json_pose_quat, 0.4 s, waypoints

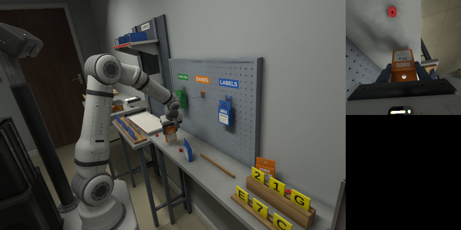R 472 301 87, 0 48 -88, -100 2 1, 63. Base. Camera 170 -624 543, 32 88 -35, 92 -38 -13
{"arm": {"position": [0.472, 0.301, 0.087], "rotation": [0.175, -0.677, 0.693, 0.178], "gripper": 0.063}, "base": [0.000, 0.000, 0.000]}

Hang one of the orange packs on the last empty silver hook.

{"arm": {"position": [0.486, 0.255, 0.158], "rotation": [0.169, -0.506, 0.838, 0.111], "gripper": 0.060}}
